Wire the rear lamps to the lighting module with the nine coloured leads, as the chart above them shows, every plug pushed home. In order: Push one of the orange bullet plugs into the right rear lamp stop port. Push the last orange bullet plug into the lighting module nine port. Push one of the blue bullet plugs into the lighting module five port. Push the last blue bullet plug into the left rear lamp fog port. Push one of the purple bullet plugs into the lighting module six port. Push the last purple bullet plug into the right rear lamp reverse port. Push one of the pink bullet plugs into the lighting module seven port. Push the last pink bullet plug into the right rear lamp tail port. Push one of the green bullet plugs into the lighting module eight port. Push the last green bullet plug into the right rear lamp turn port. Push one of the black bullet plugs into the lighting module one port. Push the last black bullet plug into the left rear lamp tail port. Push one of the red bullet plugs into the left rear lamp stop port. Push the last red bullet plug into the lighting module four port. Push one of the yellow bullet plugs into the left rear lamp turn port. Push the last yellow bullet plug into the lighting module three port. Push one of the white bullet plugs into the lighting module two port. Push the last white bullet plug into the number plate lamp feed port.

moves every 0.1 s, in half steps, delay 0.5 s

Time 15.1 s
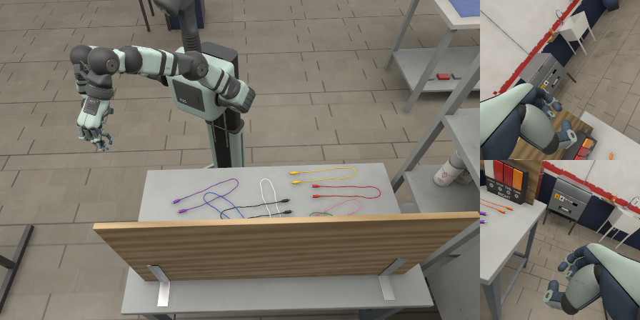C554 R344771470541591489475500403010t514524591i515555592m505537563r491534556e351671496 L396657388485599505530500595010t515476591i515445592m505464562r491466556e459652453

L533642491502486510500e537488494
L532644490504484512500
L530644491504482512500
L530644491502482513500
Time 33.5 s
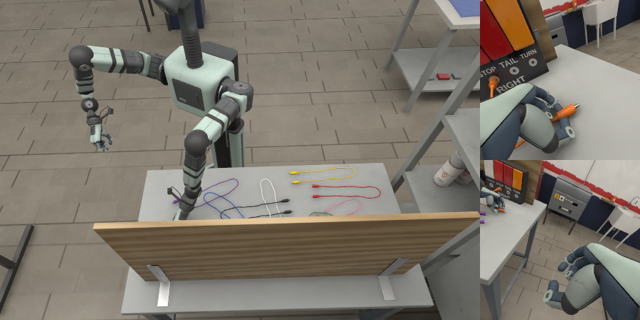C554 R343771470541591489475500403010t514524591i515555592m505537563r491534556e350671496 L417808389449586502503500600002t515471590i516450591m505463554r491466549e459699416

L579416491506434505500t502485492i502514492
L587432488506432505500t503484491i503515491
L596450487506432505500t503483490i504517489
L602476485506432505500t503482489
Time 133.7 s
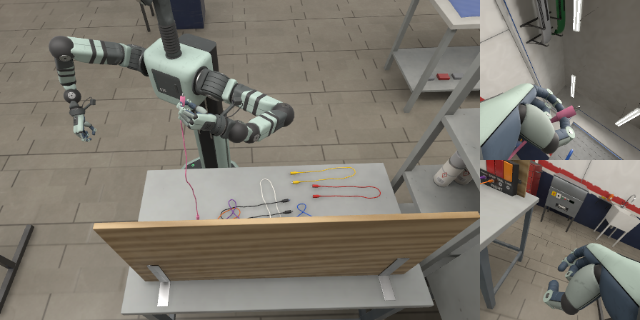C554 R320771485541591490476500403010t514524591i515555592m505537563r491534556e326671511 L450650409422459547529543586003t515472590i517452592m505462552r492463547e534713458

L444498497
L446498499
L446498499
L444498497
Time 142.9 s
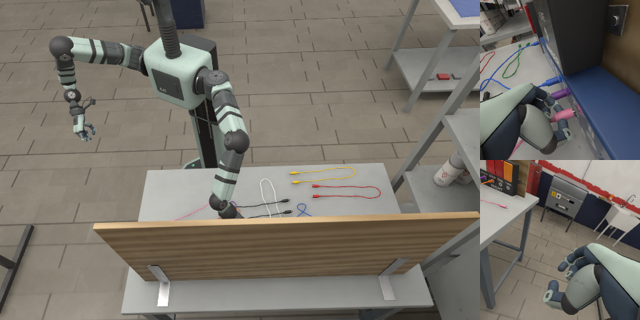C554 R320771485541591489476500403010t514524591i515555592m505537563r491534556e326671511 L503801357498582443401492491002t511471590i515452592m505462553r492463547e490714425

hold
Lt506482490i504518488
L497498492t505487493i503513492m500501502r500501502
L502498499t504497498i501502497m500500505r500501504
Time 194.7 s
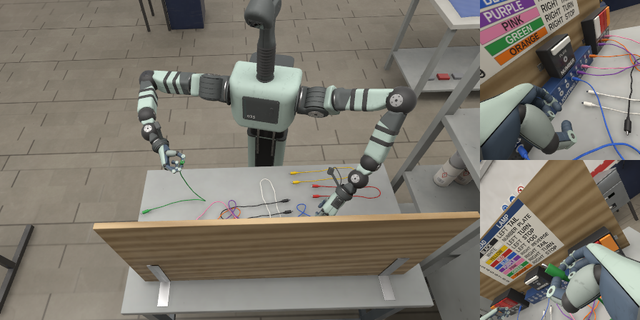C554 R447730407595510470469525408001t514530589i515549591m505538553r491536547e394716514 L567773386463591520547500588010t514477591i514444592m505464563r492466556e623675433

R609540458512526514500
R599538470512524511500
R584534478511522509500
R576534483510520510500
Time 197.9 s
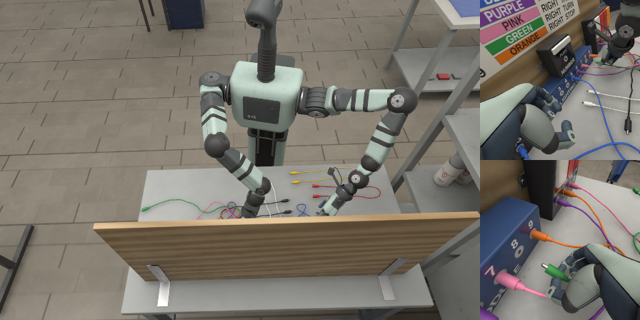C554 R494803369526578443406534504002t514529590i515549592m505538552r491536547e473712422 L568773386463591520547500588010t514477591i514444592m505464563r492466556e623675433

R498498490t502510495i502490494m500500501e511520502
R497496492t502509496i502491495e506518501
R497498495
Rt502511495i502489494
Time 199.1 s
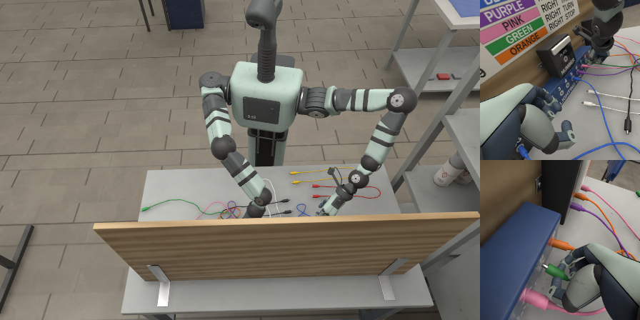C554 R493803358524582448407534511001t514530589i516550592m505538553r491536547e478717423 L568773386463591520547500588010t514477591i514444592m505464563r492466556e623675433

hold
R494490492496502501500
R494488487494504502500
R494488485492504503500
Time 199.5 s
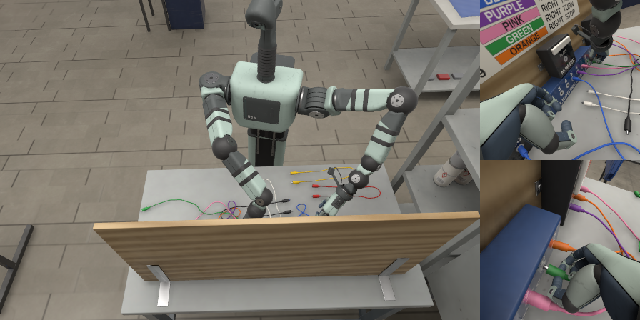C554 R493802358523582447407534512000t513531589i515550592m505538553r491536547e479718423 L568773386463591520547500588010t514477591i514444592m505464563r492466556e623675433

R493490483491504501500
R492490479
R492490479t504517491i504482488
R493490480
R494492485497500502500
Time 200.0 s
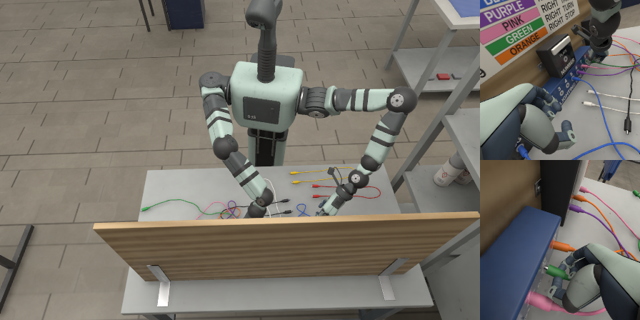C554 R493802357522581446407534513000t513531589i515550592m505538553r491536547e480718423 L568773386463591520547500588010t514477591i514444592m505464563r492466556e623675433

hold
hold
R495494493t506516491
R496496498t505511495i503487492m500500502r500499502
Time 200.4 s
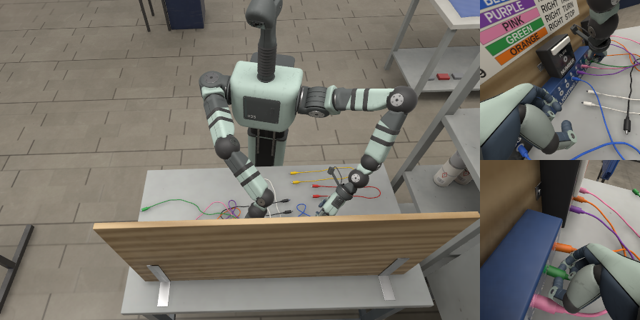C554 R493801356521580443407534514000t511531589i515550592m505538553r491536547e482719424 L568773386463591520547500588010t514477591i514444592m505464563r492466556e623675433

R498498501t504501500i501497497m500499503r500499504
R498494504t503493502i500504499m500499508r500498507
R497480517t502492502i499505499m500499505r500498507
R491462533t502492502m500500504r500499506
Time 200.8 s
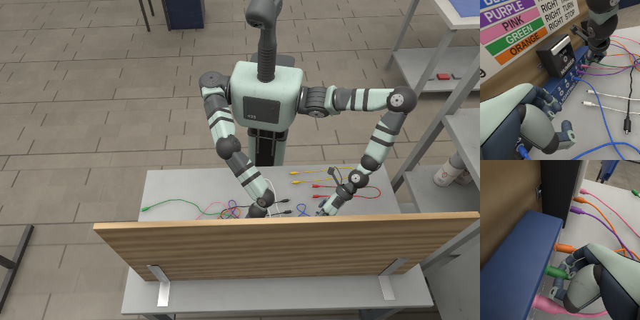C554 R493801356520580443407534514000t511531589i515550592m505538553r491536547e482719424 L568773386463591520547500588010t514477591i514444592m505464563r492466556e623675433

R473444556498506501500t500497500i500502499m500500504r500500504
R448438573501512504500r500500501e445426495
R421456575502520506500i500500501r500500499e458426500
R396482571504528509500i500499501e469440505
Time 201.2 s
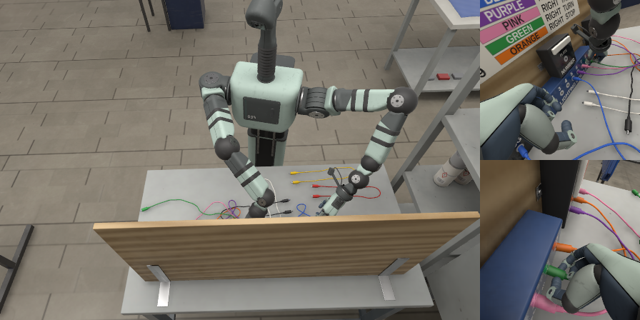C554 R493801356520579442407534514005t514528590i515553592m506537558r492534552e481719423 L568773386463591520547500588010t514477591i514444592m505464563r492466556e623675433

R384498564505534511500e472460505
R380504559506538513500e479470505
R379506558508540511500e486474505
R379508558508540511500e478488503
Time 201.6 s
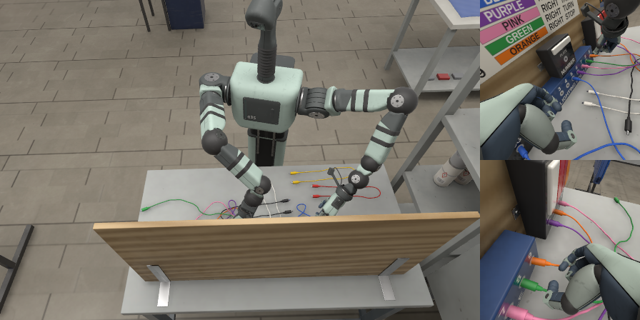C554 R484790369514580441407531521011t515523590i514556591m505537563r492534556e469703422 L567773386463591520547500588010t514477591i514444592m505464563r492466556e623675433

R380506559510540510500e472496502
R379506558510540510500e465500502
R380506555511540509500
R381506557511538509500
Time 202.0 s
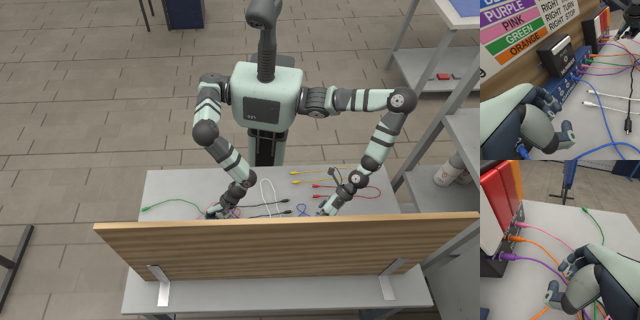C554 R462790380495582443413524542010t514523590i514555592m505537563r492534555e464696423 L568773386463591520547500588010t514477591i514444592m505464563r492466556e623675433

R380506555511538509500
R380508555510536508500
R380510555511534505500
R384514554510530503500
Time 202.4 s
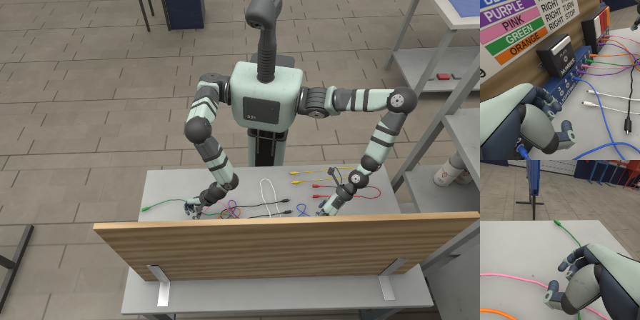C554 R433792394471584455429513570010t514523590i514555592m505537563r492534555e456694424 L568773386463591520547500588010t514477591i514444592m505464563r492466556e623675433

R399530544507522503500
R418544533504514502500
R449550518
R476546507
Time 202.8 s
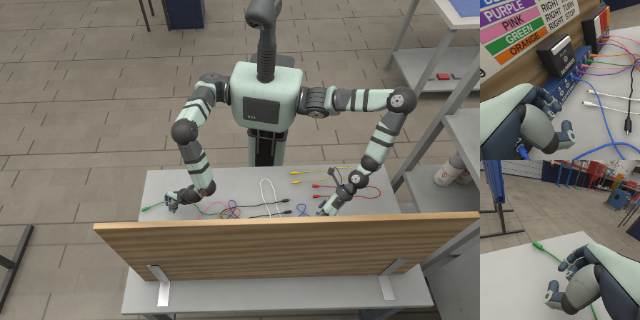C554 R411794404458585469447505585010t514523590i514555592m505537563r492534555e446697425 L568773386463591520547500588010t514477591i514444592m505464563r492466556e623675433

R494530502
hold
hold
hold
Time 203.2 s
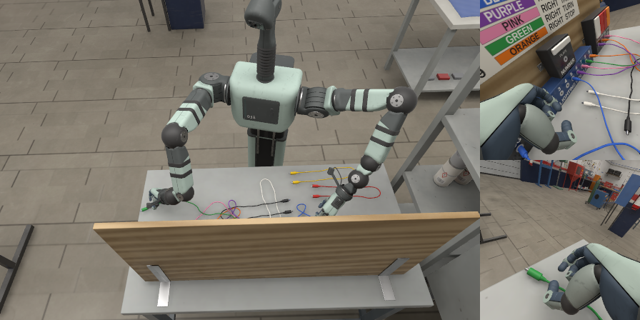C554 R391802412453586479460500592010t514523590i514555592m505537563r492534555e436707428 L567773386463591520547500588010t514477591i514444592m505464563r492466556e623675433

R498498501t500501500i500498500
R494500499i500498499
R492502499t500506498i501494497m500500498r500500499
R489502498500502500500t500502500i500498500m500500499r500501500
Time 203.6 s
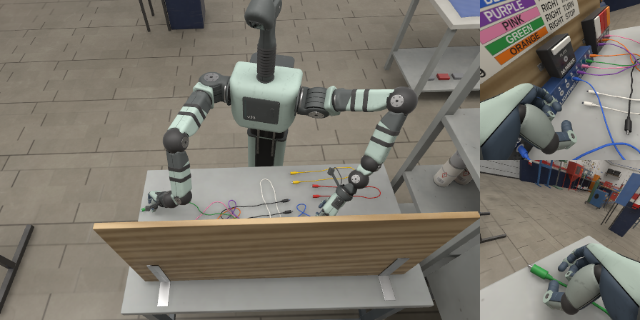C554 R390806412453586479459500591010t514523590i514555592m505537563r492534555e436711427 L568773386463591520547500588010t514477591i514444592m505464563r492466556e623675433

R489502498t500502499i500497499
R489502498t500498501i500501501m500500501r500500501
R489502498t500499500i500499500
R489502498t500500501i500502501
R489502498500502500500
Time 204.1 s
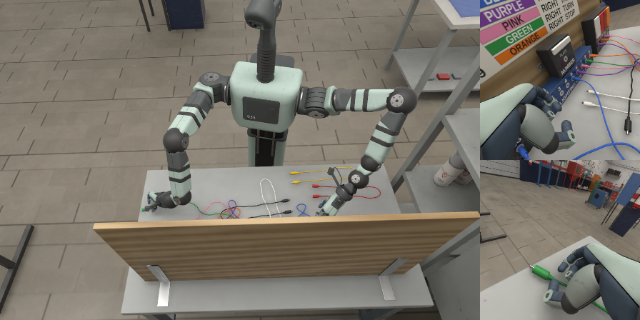C554 R389806411453586479460500591005t514526589i515551590m506537562r492534555e436712427 L568773386463591520547500588010t514477591i514444592m505464563r492466556e623675433

R489502498
R492504499
R496508501
R498510504
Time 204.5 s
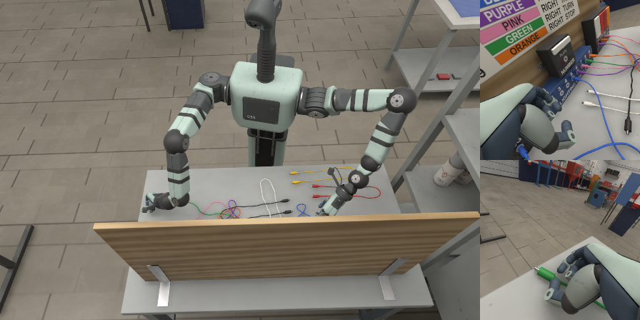C554 R387807410453586479460500592006t514526590i515551591m506536562r492534556e436714428 L568773386463591520547500588010t514477591i514444592m505464563r492466556e623675433

R498508504
R498508501
R498510501
R500510503
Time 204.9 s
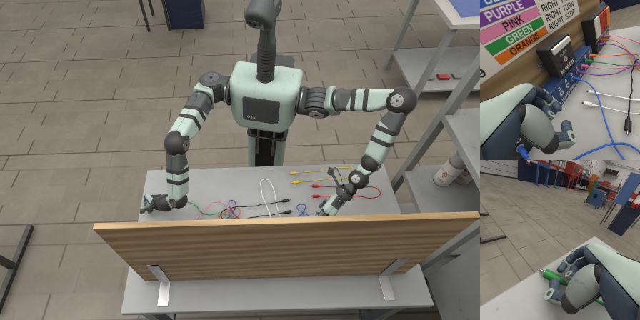C554 R385807410453586480461500592006t514526591i515553591m506537562r492534556e436715428 L568773386463591520547500588010t514477591i514444592m505464563r492466556e623675433

R498508504
R500498503
hold
hold
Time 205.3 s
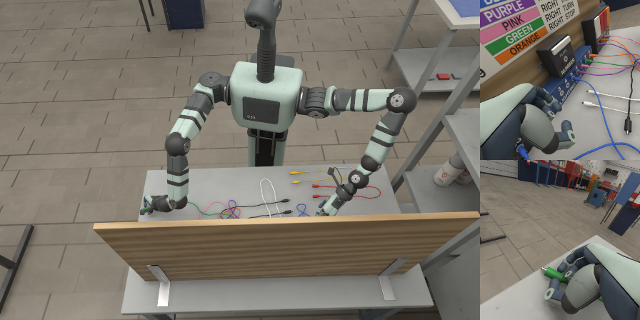C554 R385810409453586480461500592006t514526591i515553591m506537562r492534556e437718428 L568773386463591520547500588010t514477591i514444592m505464563r492466556e623675433

R498500504
hold
hold
hold
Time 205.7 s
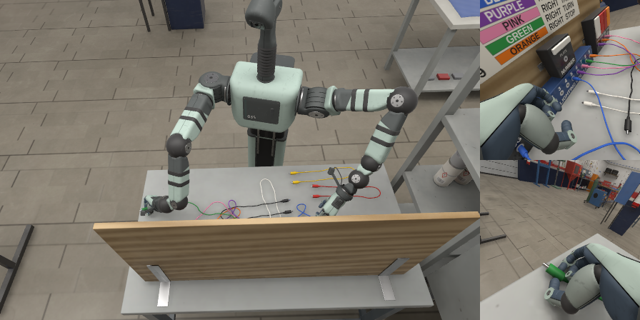C554 R385810409453586480461500592006t515526590i515553591m506537562r492534556e437719428 L568773386463591520547500588010t514477591i514444592m505464563r492466556e623675433

Rt500503500i500497500
Rt500505500i500495500
hold
Rt500503498i500497498r500500499
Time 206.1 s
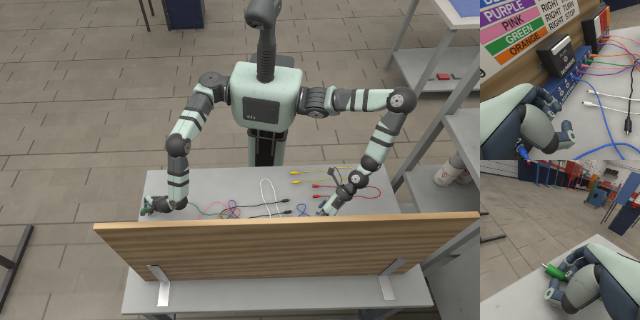C554 R385810409453586480461500592006t515526590i515553592m506537562r492534556e437719428 L568773386463591520547500588010t514477591i514444592m505464563r492466556e623675433

Rt501508496i502492496m500500498r500500497
Rt502512493i503488493m500500497
Rt501511494i502489494r500500498
Rt501507497i499493496m500500497r500500498
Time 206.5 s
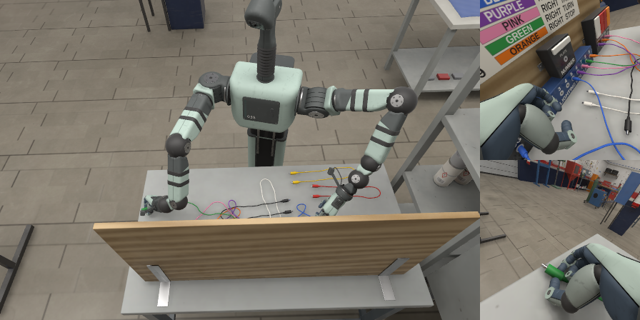C554 R385810409453586480461500592003t515528591i515551592m506537562r492534556e437718428 L568773386463591520547500588010t514477591i514444592m505464563r492466556e623675433

Rt501504498i498495497r500500498
Rt501505498m500500497r500500498
Rr500500498
Rm500500497r500500498
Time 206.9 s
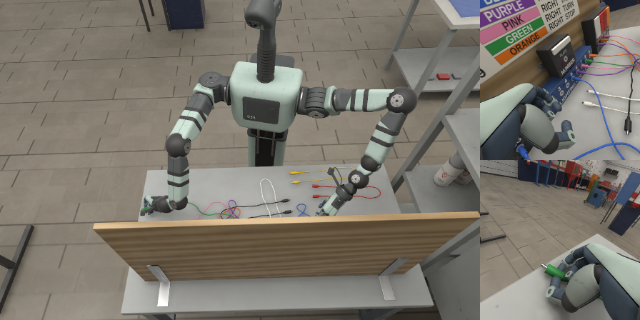C554 R385810409453586480461500592001t515529590i519550592m506537560r492534553e437719428 L568773386463591520547500588010t514477591i514444592m505464563r492466556e623675433

hold
R500488503t501507497i501493497m500500498r500501498
R500466503t501509496i501491496m500501498
R502436499498494501500
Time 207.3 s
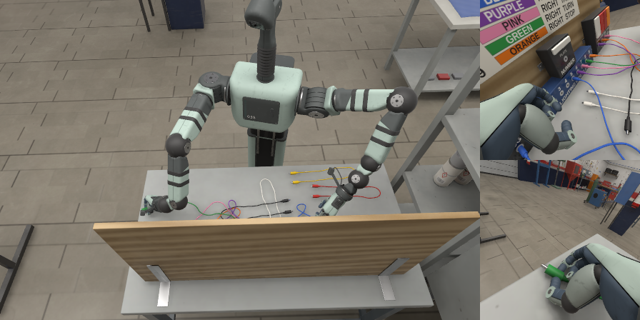C554 R385810409453586480461500592002t514529590i515550591m506537557r492534551e437719428 L568773386463591520547500588010t514477591i514444592m505464563r492466556e623675433

R510408493496478501500r500501499
R522392482493462497500t501510496i502491495
R535392470490450497500t502512494i503489493r500501499
R549406456489444495500t502514493i503487492
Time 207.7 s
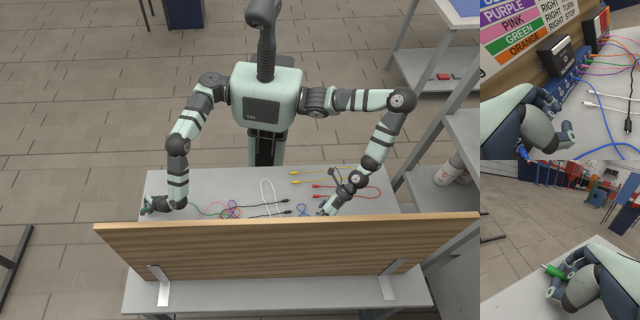C554 R385807409453586480461500592002t514529590i515550592m506537554r492535548e436716428 L568773386463591520547500588010t514477591i514444592m505464563r492466556e623675433

R565428442491442494500t502515492i500485491
R572460432491440494500t503515492i498486492
R575504426491438491500t503510495i501489494m500500499
R572540428491440491500t503508496i501491495
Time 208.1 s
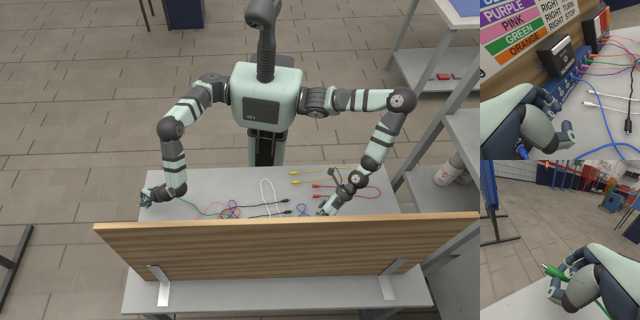C554 R388790406458585469444503583002t514529590i516550592m506538553r492536547e433698430 L567773386463591520547500588010t514477591i514444592m505464563r492466556e623675433

R565564432493442490500t502509496
R556576434493448490500t502512494i502489494
R544580437494456492500t502514493i502487493
R530576442495466493500t503516491i503485491
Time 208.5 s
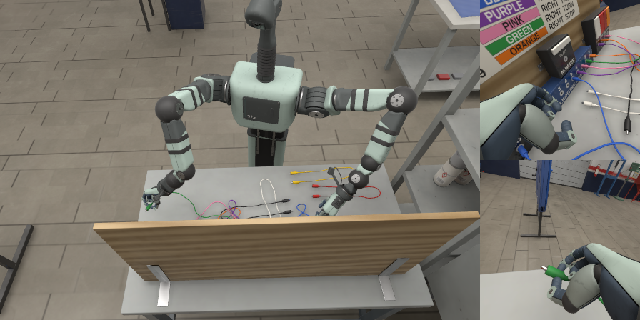C554 R402778393479583449415511552001t513530590i516550591m506538553r492536547e436680435 L568773386463591520547500588010t514477591i514444592m505464563r492466556e623675433

R516562452499482496500t503517490i501484489
R506544467t504519489i501482488
R501522484t505518490i503483489
Rt504514493i502487492
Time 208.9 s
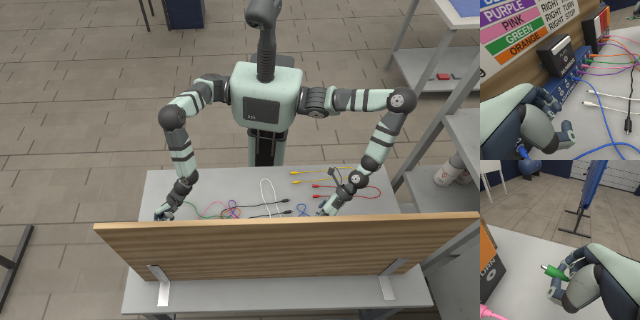C554 R417793376509581442403519512001t513530590i517550592m506538552r492536547e437690430 L568773386463591520547500588010t514477591i514444592m505464563r492466556e623675433

Rt503509496i501491495r500501499
Ri502491496
hold
R496500491497504500500r500499500
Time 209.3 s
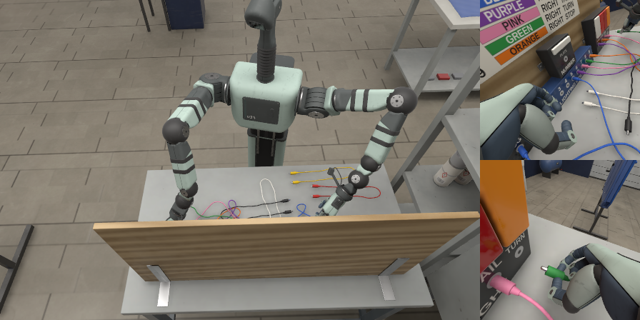C554 R420802368515581443402521504001t512530590i516549591m506538552r492536547e439698427 L568773386463591520547500588010t514477591i514444592m505464563r492466556e623675433

R494500475496512501500
R492500464496516501500
R492502464496516501500
R495500472498510501500
